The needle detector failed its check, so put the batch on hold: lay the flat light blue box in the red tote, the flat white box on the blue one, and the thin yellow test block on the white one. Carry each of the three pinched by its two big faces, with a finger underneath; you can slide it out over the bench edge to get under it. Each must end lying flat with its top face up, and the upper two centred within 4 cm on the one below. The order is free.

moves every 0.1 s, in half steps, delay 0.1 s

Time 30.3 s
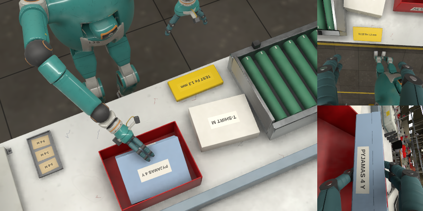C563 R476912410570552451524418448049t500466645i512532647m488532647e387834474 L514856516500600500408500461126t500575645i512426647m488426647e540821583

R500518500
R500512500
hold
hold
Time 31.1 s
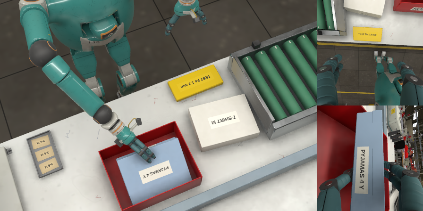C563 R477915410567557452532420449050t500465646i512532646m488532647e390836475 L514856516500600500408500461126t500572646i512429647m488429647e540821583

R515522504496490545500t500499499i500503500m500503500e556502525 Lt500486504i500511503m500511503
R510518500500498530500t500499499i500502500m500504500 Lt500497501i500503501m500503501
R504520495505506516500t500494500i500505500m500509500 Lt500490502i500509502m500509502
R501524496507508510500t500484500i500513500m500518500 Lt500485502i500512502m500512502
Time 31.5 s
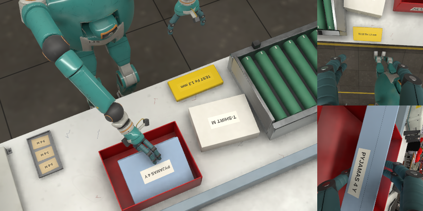C563 R479919410552572454553430452063t500459645i512541646m488537647e401836479 L514856516500600500408500461111t500564648i512436649m488436649e540820583

R502516494507508508500t500474499i500523499m500528498 L501504498500498500500t500506498i500495498m500495498
R502512494507510508500t500466496i500530498m500527499 L505524494500484500500
R502512494507510508500t500473495i500520499e510520497 L510548490500470500500t500514496
R502512494508510506500t500485497i500508500m500507500e505522494 L514568485498456499500
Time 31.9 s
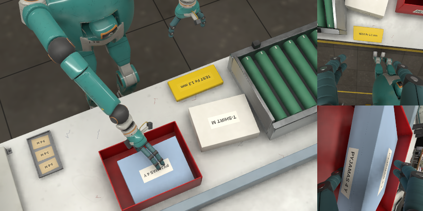C563 R479923409544577454554436445121t500428644i512568646m488566646e405839480 L514860515500600500411500454115t500566647i512434648m488434648e540821583

R502512494506508505500i500499501e508520496 L516582479498448499500
R504506495505504506500t500502502e504520495 L516586479497446500500
R504508498507502508500t500509504 L517588481497444500500
R502506497506500505500t500509503 L519590482498444499500
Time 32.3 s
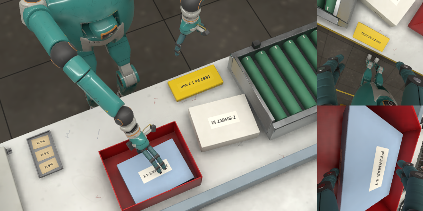C563 R479926408538581456554442439126t500420642i512570646m488570646e406844479 L518878511501600499435500424121t500570645i512432647m488432647e543826582

R505504496505500504500t500508502 L517588481498444499500
R506502495505500504500t500507502e500524493 L517588481497444500500e505514484
R505502496505500504500t500506502e499526492 L517586481499444502500
R501502498506500505500e501522496 L516586482499444502500
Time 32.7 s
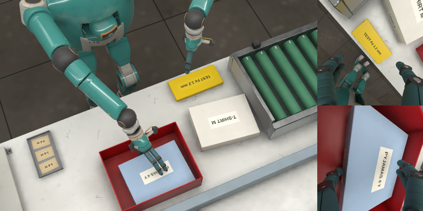C563 R480927408536584460556446437124t500428645i512570647m488570646e407849477 L522897507502600498473499404121t500570645i512432647m488432647e544830579

R502500501505500506500t500504501e503518500 L516588482497444500500
R501490506e496506495 L515586484497446500500
R499472504t500499500e488488496 L512578484500450500500
R496452505e482474497 L508566489502458501500
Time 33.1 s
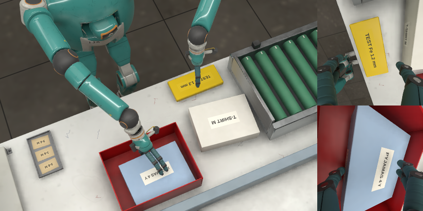C563 R480925408533587462557450435120t500432646i512570647m488570646e406853476 L525916503502600498514498401121t500570645i512432647m488432647e545833573

R500436507t500497499e480470497 L505552494500466503500
R498422509e482462501 L504538498500474503500
R498420509e488458506 L503526500502484501500
R498450506e494474505 L500512500500492500500
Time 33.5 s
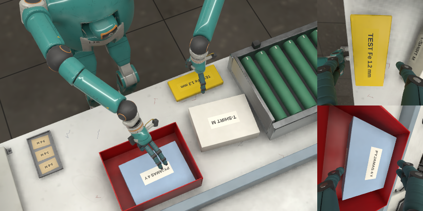C563 R480910409533586462557450435123t500430645i512570647m488570646e402846476 L527927501500600500537500407121t500570645i512432647m488432647e545836568

R499486502e499494502 L500504500500498500500
Re500500500
hold
hold
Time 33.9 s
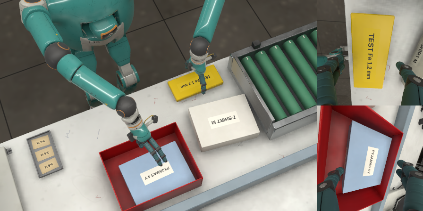C563 R480907410533587462557450435123t500429645i512570647m488570646e402843476 L527928501500600500539500408121t500570645i512432647m488432647e545837567

hold
hold
L502502501
L505504504
L508504506
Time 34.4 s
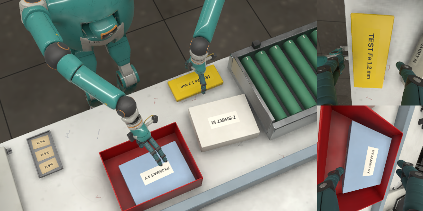C563 R480906410533586462557450435123t500429645i512570647m488570646e402843476 L527928501500600500539500408121t500570645i512432647m488432647e545837567

L510504507
L508504506
L503508502
L500510500
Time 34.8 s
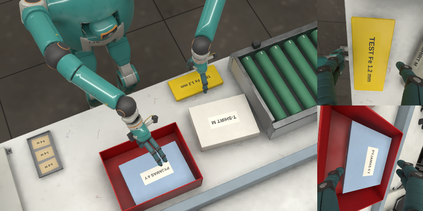C563 R480906410533586462557450435123t500429645i512570647m488570646e402843476 L528929503500600500539500408121t500570645i512432647m488432647e546838568

L500512500
L500510500
L500510500
L500512500
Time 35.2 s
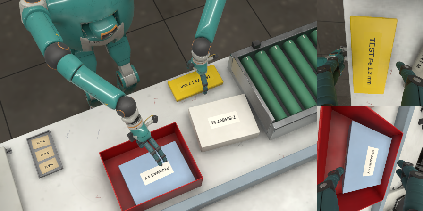C563 R480906410533587462557450435123t500429645i512570647m488570646e402843476 L528931503500600500539500408121t500570645i512432647m488432647e546839568

L500512500
L500512500
L500510500
L500510500
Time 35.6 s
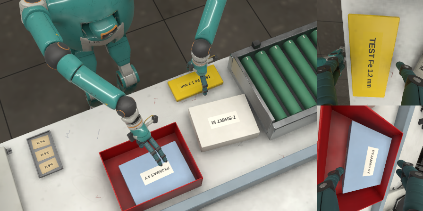C563 R480906410533586462557450435123t500429645i512570647m488570646e402843476 L528934503500600500539500408121t500570645i512432647m488432647e546840567

L500512500
L500512500
L500512500
L500510500
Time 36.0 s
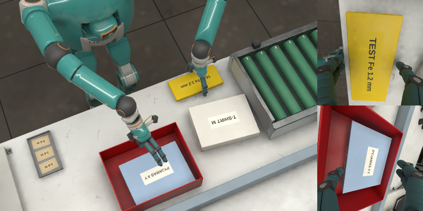C563 R480906410533586462557450435123t500429645i512570647m488570646e402843476 L528936503500600500539500408121t500570645i512432647m488432647e546841566

L500510500
L500512500
L500500500
hold
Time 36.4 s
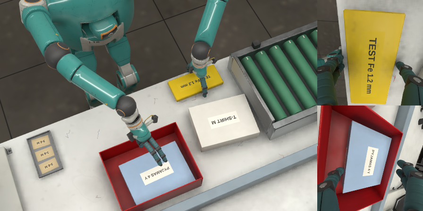C563 R479906410533586462557450435123t500429645i512570647m488570646e402843476 L528938503500600499539499408122t500570645i512431646m488431646e546841565

hold
hold
hold
Lt500499500i500501500m500501500
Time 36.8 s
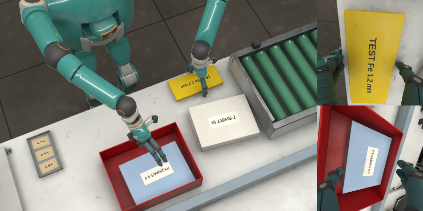C563 R480906410533586462557450435123t500429645i512570647m488570646e402843476 L528938503500600500539500408122t500570645i512431646m488431646e546841565

Lt500495500i500504500m500504500
L502498501t500487500i500512500m500512500
L503494500502502501500i500513500m500513500
Lt500491500i500512500m500512500
L500498500500500500500t500500501i500505500m500505500
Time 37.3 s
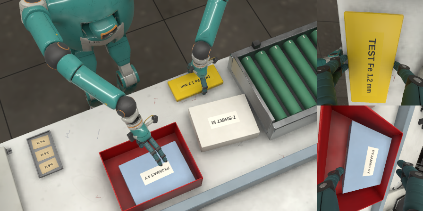C563 R480906410533586462557450435123t500429645i512570647m488570646e402843476 L529937503500600501538501408100t500559645i512442646m488442646e546841566

Lt500506500i500501500m500501500
Lt500501502i500502501m500502501
L501500498t500494501i500508501m500508501
Lt500490501i500510501m500510501
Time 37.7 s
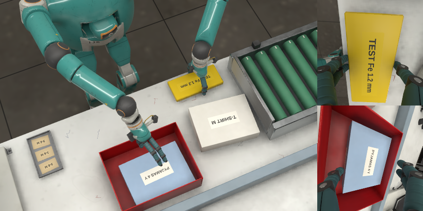C563 R480906410533586462557450435123t500429645i512570647m488570646e402843476 L529937503500600500538500408100t500562646i512445647m488445647e546841566

Lt500491500m500509500
Lt500491500i500508500
L497500500
L479500494500498500500
L455500483498496499500
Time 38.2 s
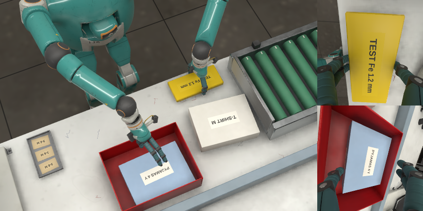C563 R480906410533586462557450435123t500429645i512570647m488570646e402843476 L528937503500600501539501408096t500560645i512448647m488448647e546841566

L431500472498494499500
L413500469500492500500
L405500466500490500500e459488431
L405500466498490499500e452484431
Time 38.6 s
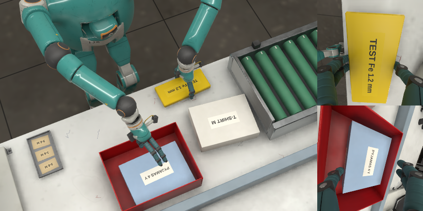C563 R480906410533587462557450435123t500429645i512570647m488570646e402843476 L512937497500600500543501410096t500560645i512448647m488448647e542840556

L405500466498492499500
L405500466500492500500
L404500464500490500500
L404500464500490500500
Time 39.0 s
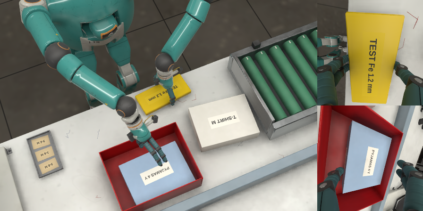C563 R480906410533587462557450435123t500429645i512570647m488570646e402843476 L491937489500600501549500413096t500560645i512448647m488448647e531838541

L403500466500492500500
L403500466497492500500e430498447
L403500466497490500500
L403500469498490499500
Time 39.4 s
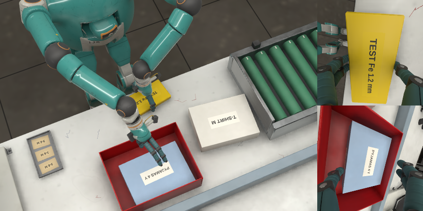C563 R480906410533587462557450435123t500429645i512570647m488570646e402843476 L469937482500600500555500417096t500560645i512448647m488448647e516839528

L401500472498492499500
L401500475499492502500
L401500475499492502500
L400500476498492499500
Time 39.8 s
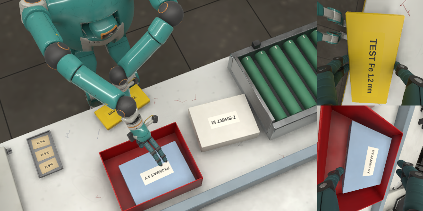C563 R480906410533587462557450435123t500429645i512570647m488570646e402843476 L447937476500600501561501421096t500560645i512448647m488448647e500841518

L399500478498492499500
L401500482498492499500
L414500485497492500500
L428500488499494502500
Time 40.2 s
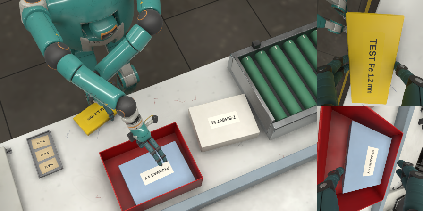C563 R480906410533587462557450435123t500429645i512570647m488570646e402843476 L425937472501600501566500425096t500560645i512448647m488448647e481845513

L449500491500496500500
L466500495
L482500497497498500500
L496500499
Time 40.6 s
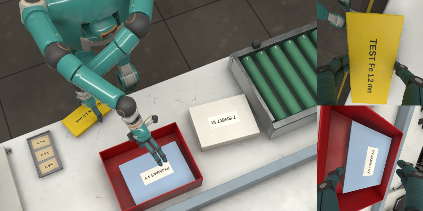C563 R480906410533587462557450435123t500429645i512570647m488570646e402843476 L415937470500600501568500427096t500560645i512448647m488448647e470849512

hold
hold
L499500504
L497500508
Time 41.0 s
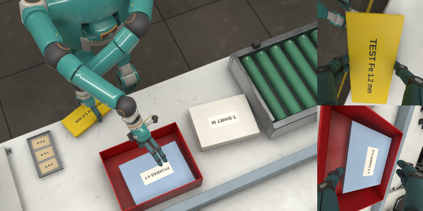C563 R480906410533586462557450435123t500429645i512570647m488570646e402843476 L415937470500600500568500427096t500560645i512448647m488448647e470849512

L497500510
L496500509
L498500506
hold
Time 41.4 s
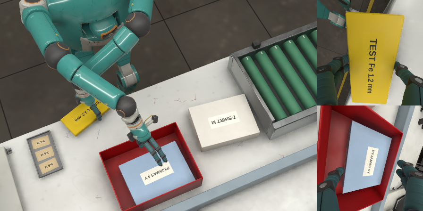C563 R480906410533586462557450435123t500429645i512570647m488570646e401843476 L414937472500600500568500427096t500560645i512448647m488448647e470848512

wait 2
L500498500t500495501i500503500m500503500
L500496500t500501500i500500501m500500501
L500490500t500502500i500499500m500499500
L500482500t500503500i500498500m500498500
L500470500t500503500i500496500m500496500
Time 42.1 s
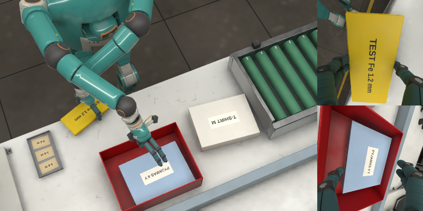C563 R480906410533587462557450435123t500429645i512570647m488570646e402843476 L414936472500600500568500427099t500562645i512446647m488446647e470847512

L500464500t500506500i500491500m500491500
L500476500t500502500
hold
Lt500498500
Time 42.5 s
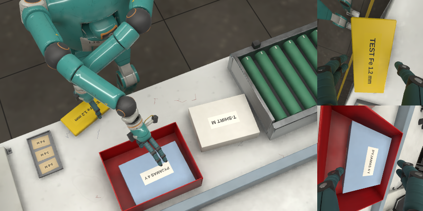C563 R480906410533586462557450435123t500429645i512570647m488570646e401843476 L414930473500600500568500427111t500567645i512439647m488439647e471843513

Lm500499500
L504498498500502500500t500502500i500496500m500496500
L531486496500510500500t500508501i500489500m500489500
L562474492497520498500t500508501e550472510
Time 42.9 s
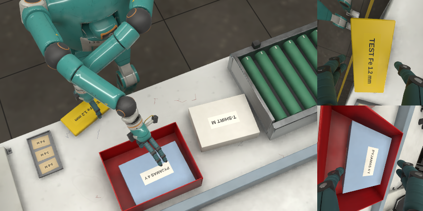C563 R480906410533586462557450435123t500429645i512570647m488570646e402843476 L415930472500600500567500426115t500567645i512435647m488435647e471843513

L588466484492530494500t500507500e561462516
L604464479490536490500
L611468476488540486500
L613470473485540483500
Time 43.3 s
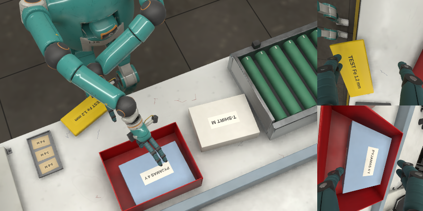C563 R480906410533586462557450435123t500429645i512570647m488570646e401843476 L435922468505600493547491412126t500575646i512426647m488426647e484837516

L613474470485540481500
L614478469486538479500
L613480468485538476500
L611482466485538476500
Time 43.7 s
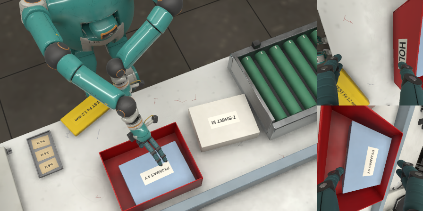C563 R480906410533586462557450435123t500429645i512570647m488570646e402843476 L461917461515596478517475405126t500575646i512426647m488426647e499831522

L611484466487538475500
L612486465488538473500e545492530
L612488465489538472500e539494528
L612488465489536469500e539498528
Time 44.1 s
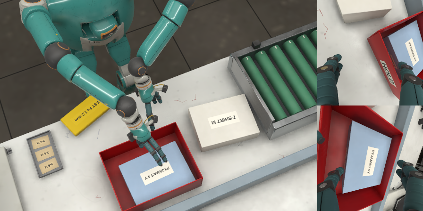C563 R480906410533586462557450435123t500429645i512570647m488570646e402843476 L486913453524589463483466408126t500575646i512426647m488426647e511829529

L615492464490536467500e539508522
L613492463493536467500e536508522
L613498463495534466500e532514517
L613500463495534466500e531516516
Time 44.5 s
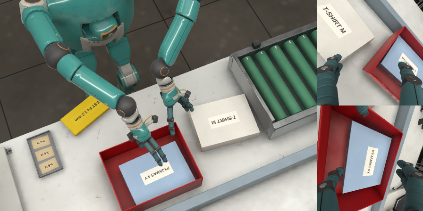C563 R480906410533586462557450435123t500429645i512570647m488570646e401843476 L511911444533580449450469419126t500575646i512426647m488426647e519830535

L615500462497536465500e535524514
Re498502499 L613506463498536463500e540542513
L613512463499536464500e537546511
L612512462499538464500e534550511
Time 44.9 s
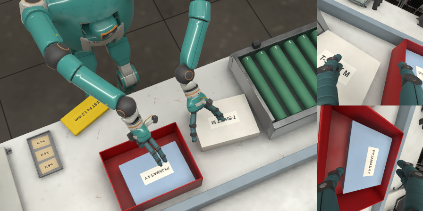C563 R480907410533587462557450435123t500429645i512570647m488570646e401843476 L536912436538569438424484436126t500575646i512426647m488426647e527837538

L604520466501542468500e529554502
L590524471504542475500e518546499
L564528478505536484500e514544501
L541518483503530490500e516544502
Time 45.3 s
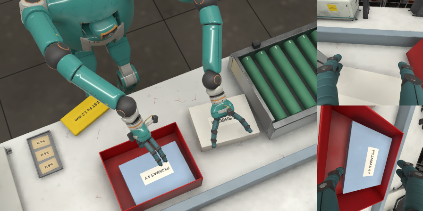C563 R480907410533587462557450435123t500429645i512570647m488570646e401843476 L558917429531564429408504462126t500575646i512426647m488426647e533847538

L524514491501524496500
L514512495501520498500
L505506496
L501504498500504500500
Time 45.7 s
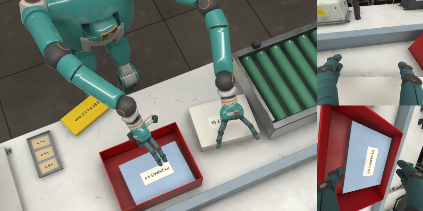C563 R480906410533586462557450435123t500429645i512570647m488570646e401843476 L562919427521564426403506478126t500575646i512426647m488426647e536856540

L500500500500502500500
hold
hold
hold
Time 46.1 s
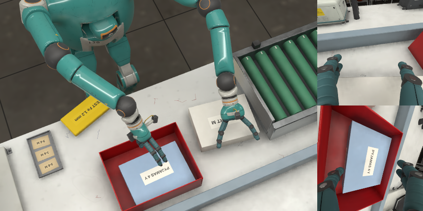C563 R480906410533586462557450435123t500429645i512570647m488570646e401843476 L562920427520564426402506479126t500575646i512426647m488426647e537857540

L498502496
L499502492
L500506490502500501500
L500508493
L500510497
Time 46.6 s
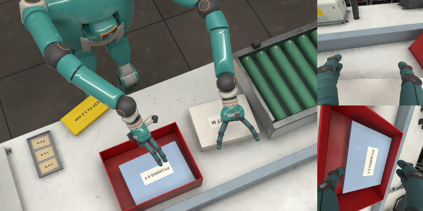C563 R480906410533586462557450435123t500429645i512570647m488570646e401843476 L562920425520564426402506479126t500575646i512426647m488426647e536859539

L501510498
L500512500
L500512500
L500512500
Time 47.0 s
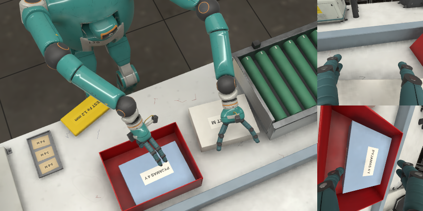C563 R480906410533586462557450435123t500429645i512570647m488570646e401843476 L562923425520564426402506479126t500575646i512426647m488426647e536861538

L500512500
L500510500
L500510500
L498512499
